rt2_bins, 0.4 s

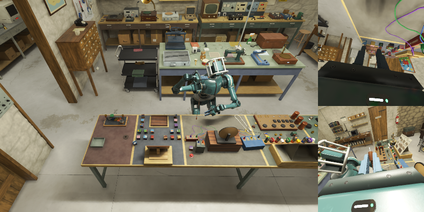R 307 -262 1493, 17 98 -10, 98 -17 0, 11. L 339 -185 968, -31 -69 -65, 91 -41 0, 31. Base. Camera 1552 -1057 2500, -69 16 -71, 25 97 -2

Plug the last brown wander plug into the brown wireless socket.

0 128 128 128 128 128 128 254 131 125 128 128 128 128 183 128 128 128
